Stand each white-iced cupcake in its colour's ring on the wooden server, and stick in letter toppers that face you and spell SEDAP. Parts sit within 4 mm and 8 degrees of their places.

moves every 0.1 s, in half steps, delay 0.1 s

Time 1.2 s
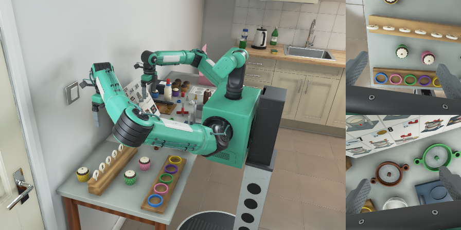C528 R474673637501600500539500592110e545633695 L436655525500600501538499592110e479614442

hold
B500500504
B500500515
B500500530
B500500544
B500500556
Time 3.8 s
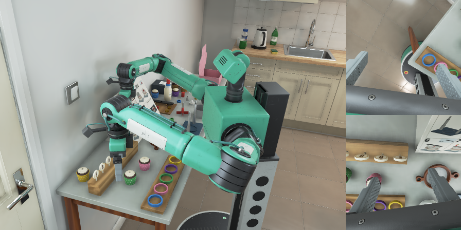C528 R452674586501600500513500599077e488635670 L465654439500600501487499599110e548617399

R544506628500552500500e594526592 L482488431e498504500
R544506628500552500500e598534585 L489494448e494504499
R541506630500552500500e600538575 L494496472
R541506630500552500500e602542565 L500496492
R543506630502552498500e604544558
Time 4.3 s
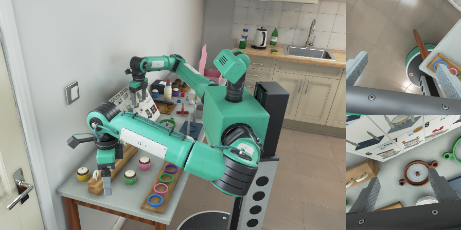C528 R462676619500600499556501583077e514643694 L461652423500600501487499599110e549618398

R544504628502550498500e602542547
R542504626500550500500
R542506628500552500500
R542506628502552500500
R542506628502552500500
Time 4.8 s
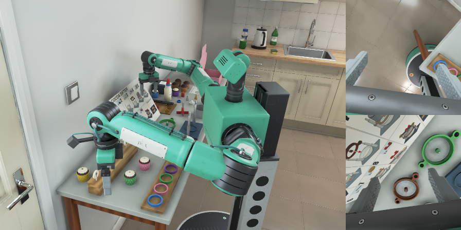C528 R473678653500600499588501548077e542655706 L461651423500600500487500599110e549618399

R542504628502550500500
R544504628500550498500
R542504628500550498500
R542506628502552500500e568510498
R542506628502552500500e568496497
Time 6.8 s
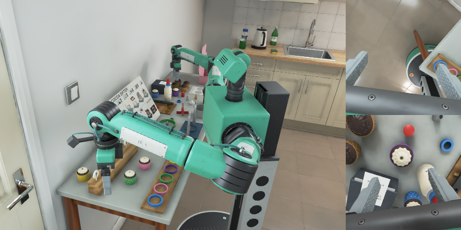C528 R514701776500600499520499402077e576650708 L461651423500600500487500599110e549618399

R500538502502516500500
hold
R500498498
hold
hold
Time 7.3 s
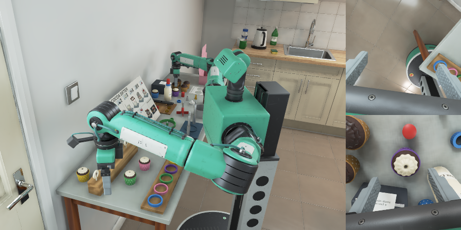C528 R514711777500600500506500400077e575651708 L461651423500600500487500599110e549618399

hold
R501496496 L505498497
hold
R501496496
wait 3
R503522497
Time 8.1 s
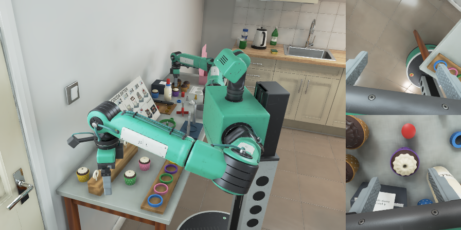C528 R513711777500600500506500400077e575651708 L461651423500600500487500599110e549618398

R505546495e502516500
R505558495e498514502
R503556497e496514501
R502550498e489506502
R500540498e489504502
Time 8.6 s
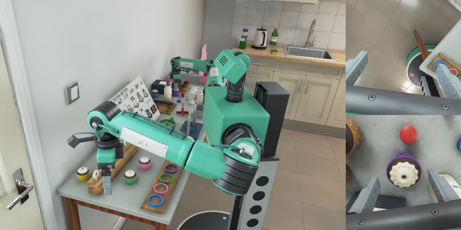C528 R514722776500600500506500400077e575653708 L461651423500600500487500599110e549618399

R502524498e491504502
R502510498
R502502498
hold
R502496498500500500470
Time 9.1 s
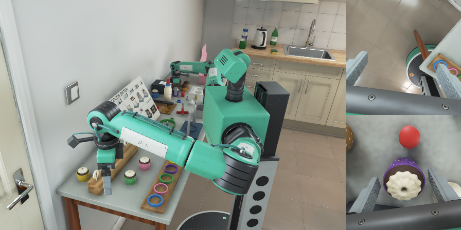C528 R514729776500600500506500400077e574654708 L461651423500600500487500599110e549618398

R502498498
hold
hold
hold
hold
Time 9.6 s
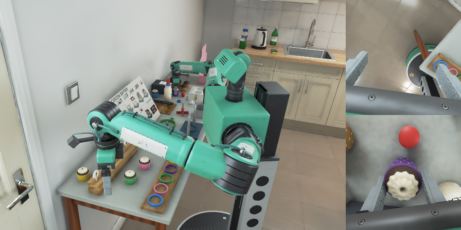C528 R514729776500600500506500400052e574654708 L461651423500600500487500599110e549618399

hold
hold
R502464498
R502426498
R501398494500496502500
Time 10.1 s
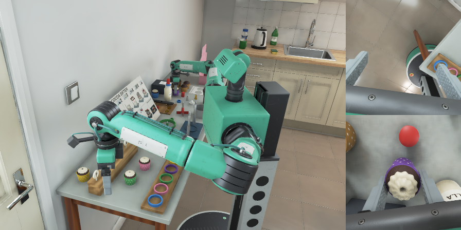C528 R514724776500600500506500400049e574654708 L461651423500600500487500599110e549618399

R499388487500490500500
R493378476500486500500e511490498
R487372464500484500500
R485380456500484500500
R481400447500482500500
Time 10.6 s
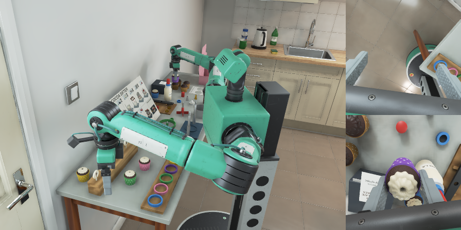C528 R511694771500600500517500401049e578650707 L461651423500600500487500599110e549618398

R472434424500482500500
R465466400500482500500
R461490381500482500500e526504495
R459500370498482500500e519508496
R460508366498482502500e511504498
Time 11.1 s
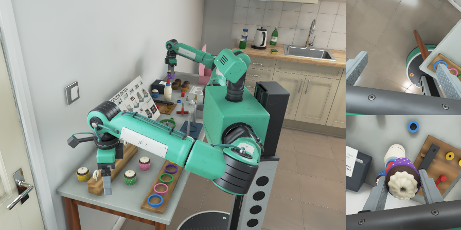C528 R503683747500600501532501405049e583647706 L461651423500600500487500599110e549618398

R464512365498482502500e506504499
R466514364498482502500e498508502
R469516362498484500500
R471518361498484500500
R475518361498482500500
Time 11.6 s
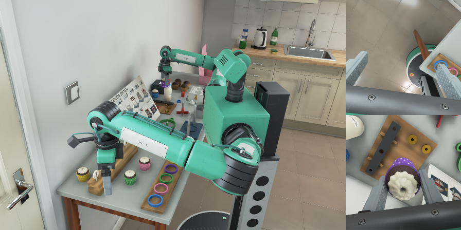C528 R493687713500600501547500412049e585648706 L461651423500600500487500599110e549618399

R479516362498482502500e466512507
R481516361498482502500
R484518359498482502500
R488518360498482500500 L502498498
R492518359498482500500
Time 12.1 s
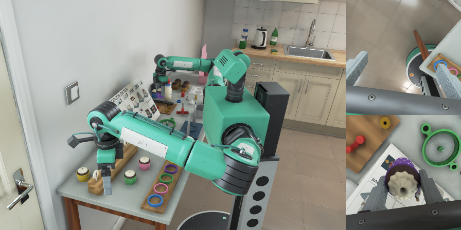C528 R488691677500600500560500420049e576650708 L461651423500600500487500599110e549618399

R496516358498482500500
R500518359498482502500
R502518359498482502500
R506518360498482500500
R508516359498484500500e356540475
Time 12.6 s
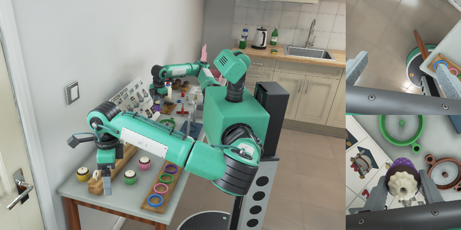C528 R487696641500600500573501431049e553655708 L461651423500600500487500599110e549618399

R512516359498484500500e350538457
R516516360498482500500e345538442
R522516362498482500500
R524516362498482500500
R528516365498482500500
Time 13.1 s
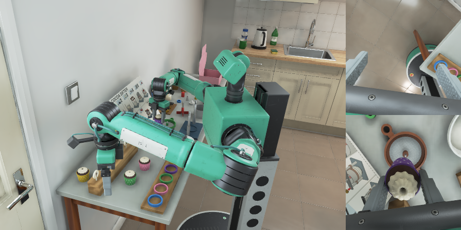C528 R490701605500600500582500443049e514666695 L461651422500600500487500599110e549619399

R531516366498482500500e365508376
R535516366500482502500e376492366
R535516366500482502500e390470359
R539520367498482500500e406482348
R541522370498482500500e423500346
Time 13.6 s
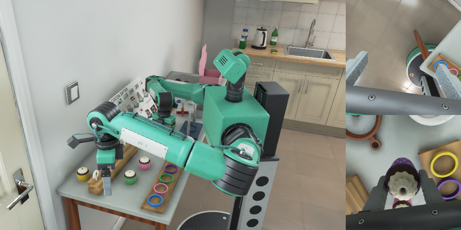C528 R498706570499600501590501457049e479667662 L461651422500600500487500599110e549618398

R544528373498482500500e441518340
R544532381498484500500e460524348
R537534404498486500500e477526382
R527530432498490500500
R514518466
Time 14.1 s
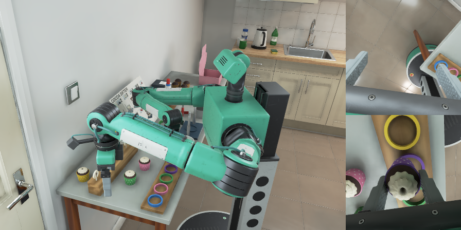C528 R508714540500600501596501471049e465670623 L461652422500600500487499599110e549618398

R506506491498498500500
hold
hold
hold
hold
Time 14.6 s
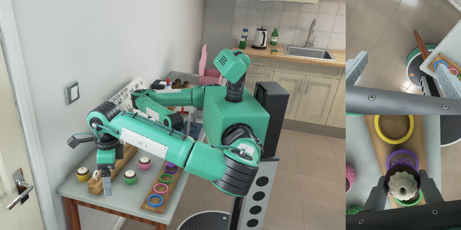C528 R509715538500600500596500472049e465671617 L461651422500600500487500599110e549618398

R501500504
hold
hold
hold
R500516500
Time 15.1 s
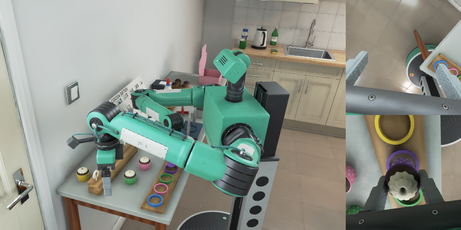C528 R509716538500600500596500472049e465672618 L461651422500600500487500599110e549618398

R498534500
R500538502
R502528502
R502518500
R502508500500500500528
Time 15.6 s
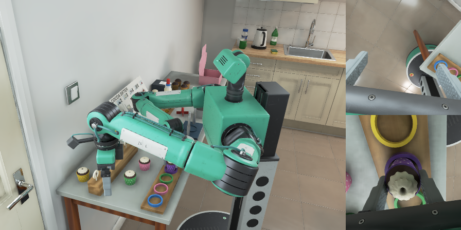C528 R509723538500600500596500472049e465676618 L461651422500600500487500599110e549618398

hold
R502500502
hold
hold
hold
R502464502
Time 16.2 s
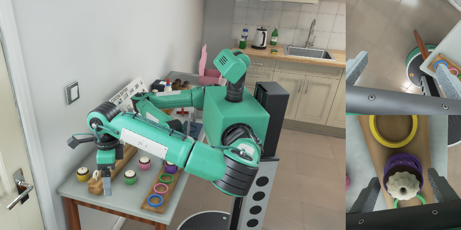C528 R509724537500600500596500472077e466677618 L461651422500600500487500599110e549618398

R501430506
R496416530
R487426559
R476438593
R470448618
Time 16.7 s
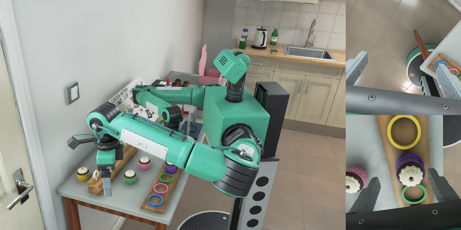C528 R507708545500600500596500472077e465668624 L461651422500600501487499599110e549618398

R469458632
R469466634
R469470634
R469470634
R470470637e625486648
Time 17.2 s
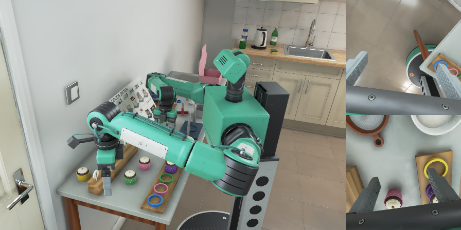C528 R498698579500600499596500472077e480663664 L461651422500600500487500599110e549618398

R472470637502500500500e637480632
R474470638
R474468636
R474470636
R474470636
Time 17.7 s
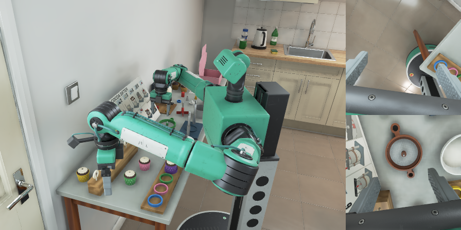C528 R491690614500600499596500472077e517659697 L461651422500600500487500599110e549618398

R476470636
R476468636
R479468635
R478470637
R480472637
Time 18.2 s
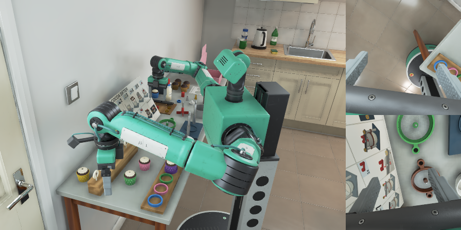C528 R485682649500600498596499472077e549657708 L461651423500600500487500599110e549618399

R480472637
R483474635e534502503
R482478637
R482484639
R484492640
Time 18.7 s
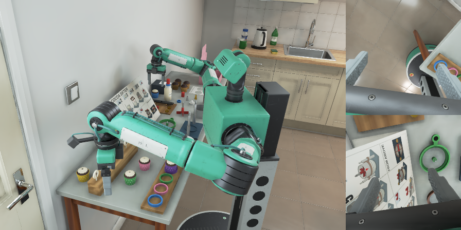C528 R481675685500600498596500472077e563656709 L461651423500600500487500599110e549618399

R486506638
R487522636
R487540632e494502501
R488554628e485506501
R490566623
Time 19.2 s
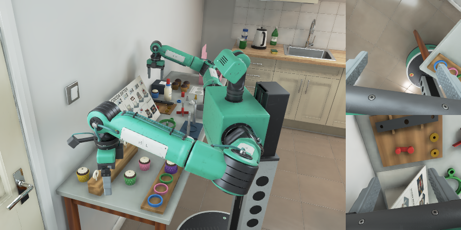C528 R478680720500600498596500472077e565655709 L461651423500600500487500599110e549618399

R490572621
R491578617
R492580613
R493586609
R494588601
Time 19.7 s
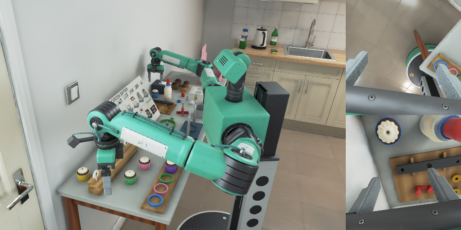C528 R476700751499600498596500472077e559656709 L461651423500600500487500599110e549618399

R496580575
R498564547
R498538520
hold
R500500498
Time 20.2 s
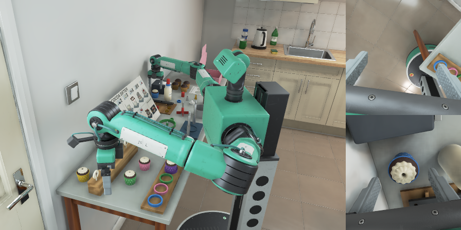C528 R475716766500600499596500472077e548658708 L461651423500600500487500599110e549618398

hold
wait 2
R501498496
R499496494
hold
hold
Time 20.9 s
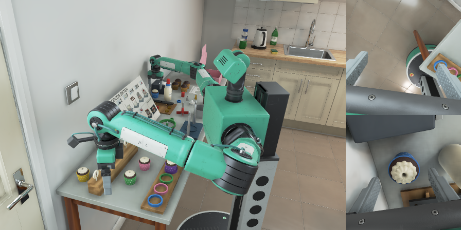C528 R475716765500600499596500472077e548658707 L461651423500600500487500599110e549618399

hold
R501528494
R502556492
R503562495
R503546497
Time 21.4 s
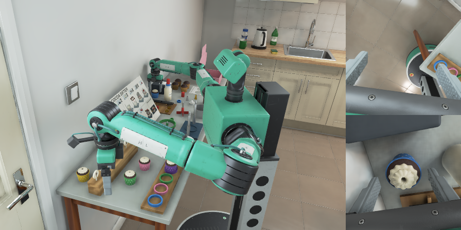C528 R475723764500600500596500472077e548659707 L461651423500600500487500599110e549618399

R502526498
R502510498
hold
hold
R502496498500500500471
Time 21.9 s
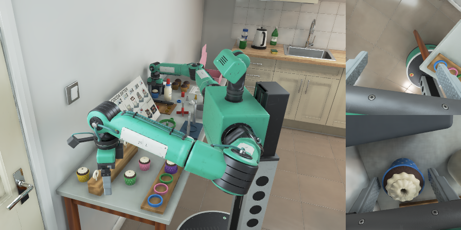C528 R475729764499600500596500472077e547659707 L461651423500600500487500599110e549618398

hold
hold
R502498498
hold
hold
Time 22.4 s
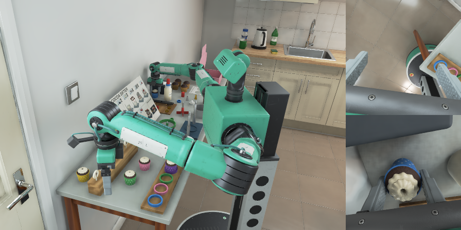C528 R475729764500600499596500472051e547660707 L461651423500600500487500599110e549618399

hold
R502498498500500500497
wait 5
R502462498
R504428493
R504410470
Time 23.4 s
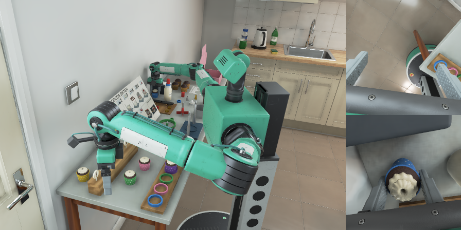C528 R475727764500600499596500472049e547659707 L461651423500600500487500599110e549618399

R507412442
R508412416e554488508
R508414399e554494504
R507418391500500500500
R510422388
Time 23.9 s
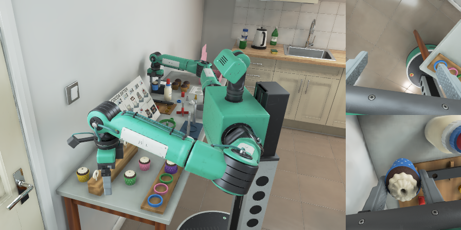C528 R476704748499600500596500472049e560656709 L461651423500600500487500599110e549618398

R509424383
R509424383
R510428381
R510434379
R509446375e487508501
